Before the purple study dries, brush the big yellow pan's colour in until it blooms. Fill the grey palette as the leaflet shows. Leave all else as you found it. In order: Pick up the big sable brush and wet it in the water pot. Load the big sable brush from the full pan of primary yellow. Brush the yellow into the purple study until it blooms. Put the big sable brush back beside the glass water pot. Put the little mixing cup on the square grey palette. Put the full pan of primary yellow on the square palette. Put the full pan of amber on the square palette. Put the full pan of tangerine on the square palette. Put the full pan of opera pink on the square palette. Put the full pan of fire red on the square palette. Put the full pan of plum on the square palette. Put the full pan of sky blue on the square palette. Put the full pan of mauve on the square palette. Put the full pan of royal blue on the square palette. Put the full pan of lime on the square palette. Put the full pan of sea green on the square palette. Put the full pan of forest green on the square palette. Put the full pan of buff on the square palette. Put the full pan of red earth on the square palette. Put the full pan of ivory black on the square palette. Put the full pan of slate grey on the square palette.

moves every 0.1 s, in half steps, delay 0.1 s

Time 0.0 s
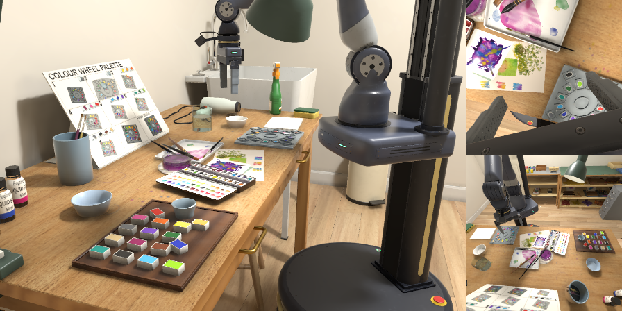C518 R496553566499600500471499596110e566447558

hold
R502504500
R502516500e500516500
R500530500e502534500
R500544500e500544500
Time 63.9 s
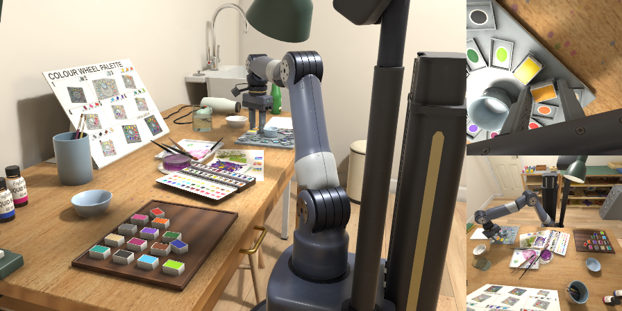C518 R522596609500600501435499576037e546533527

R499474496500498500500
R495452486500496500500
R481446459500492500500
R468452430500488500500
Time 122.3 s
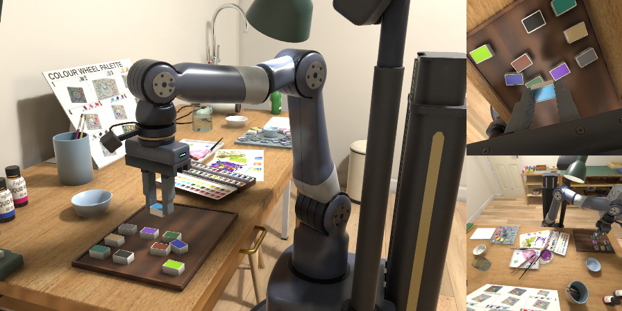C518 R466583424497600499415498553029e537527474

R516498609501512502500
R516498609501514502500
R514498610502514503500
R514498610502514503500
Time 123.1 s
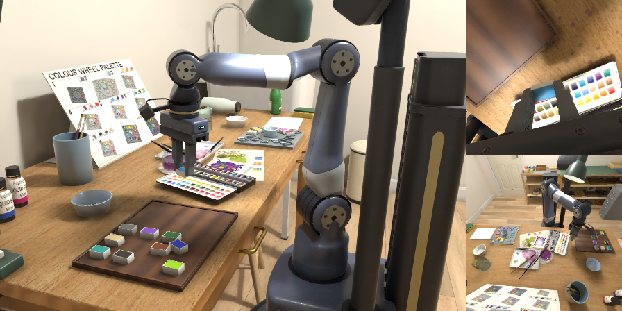C518 R472583471494600500428495569029e558524489

R518500609502514503500
R525500608502514503500
R528498605501514502500
R532498605501514502500
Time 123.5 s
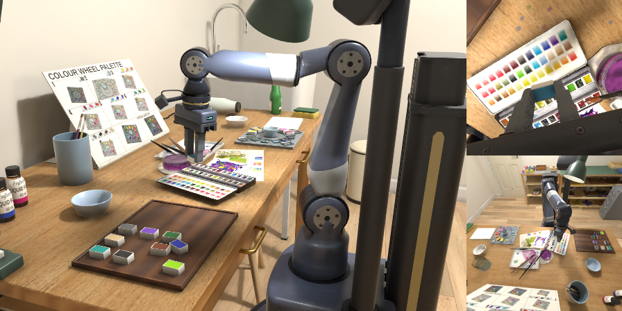C518 R476583495492600501435494576029e565524488

R537498604501514502500
R543500602501516502500
R548500599502516503500
R554498597502514503500
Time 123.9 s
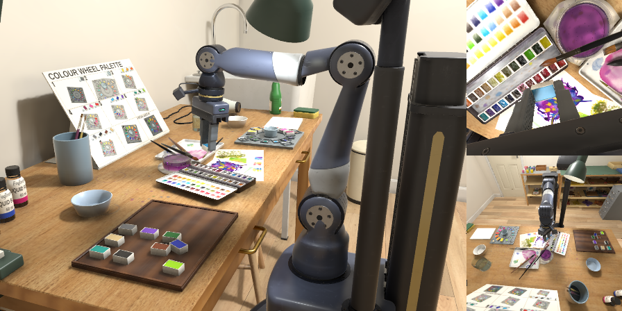C518 R484583517491600502444493583029e567524485

R559498593501514502500
R562500588501516502500
R567500588501516502500
R572500584501514502500
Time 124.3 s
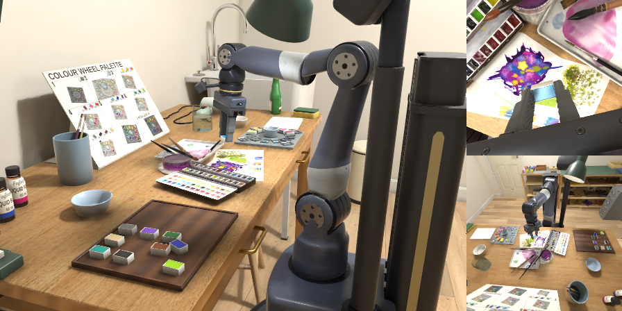C518 R496583538489599503454492588029e567525480

R574500580501514502500
R577500581501514502500
R578500579500512500500
R578504579500512500500
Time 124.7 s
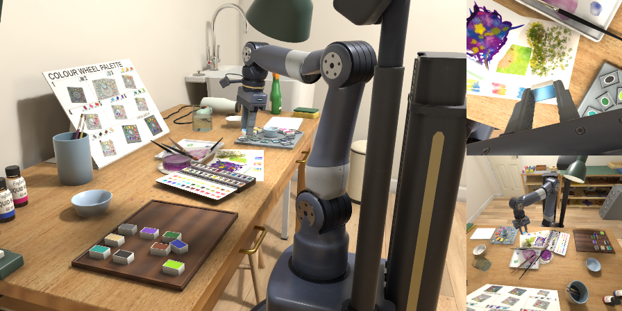C518 R512583555487599505464491593029e563524480

R577510578503512500500
R571518572503512500500
R562526564501514502500
R547532550501516502500
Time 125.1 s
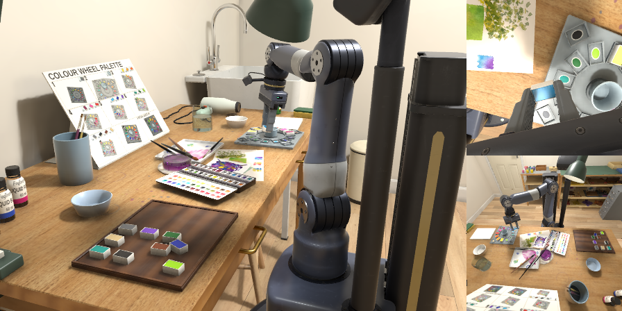C518 R529585572487599506473490596029e558524486

R526534530501514502500
R510528515500510500500
R503514505
hold
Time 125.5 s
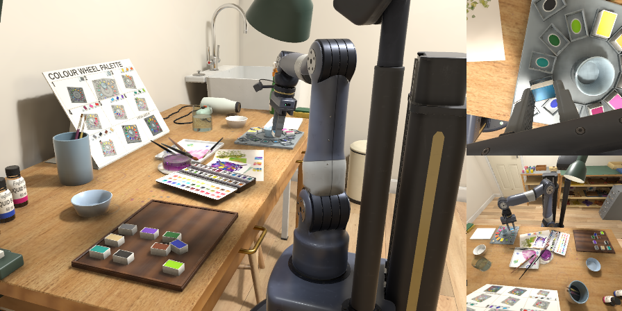C518 R536592579486599507482490598029e557524492

hold
hold
hold
R499500498
